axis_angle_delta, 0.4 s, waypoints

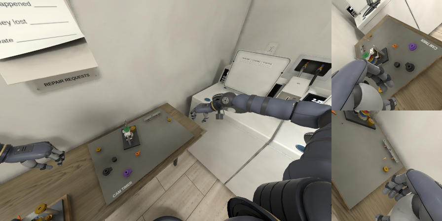R 521 -396 1013, 11 -7 -99, 73 68 3, 39, tips 15 19 125, 21 74 126, 4 74 125, -12 74 122, -28 76 110. L 482 331 1043, 1 -7 -100, -21 98 -7, 18, tips 15 -30 124, 24 -63 126, 6 -63 125, -10 -40 66, -21 -39 60. Base. Camera 130 -30 1509, 71 -27 -65, -35 -94 0

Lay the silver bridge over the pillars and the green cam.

right position: 0.0 0.0 0.0; gripper: 4.0; thumb: 0.0 0.0 0.0; index: 0.0 0.1 0.0; middle: 0.0 0.0 0.0; ring: 0.0 0.0 0.0; little: 0.0 0.0 0.0
left position: 0.0 0.0 0.0; rotation: 0.25 -0.95 0.20 0.1; gripper: 1.8; thumb: 0.0 0.0 0.0; index: 0.0 0.0 0.0; middle: 0.0 -0.1 0.0; ring: 0.0 0.0 0.0; little: 0.0 0.0 0.0
base: 0.0 0.0 13.9
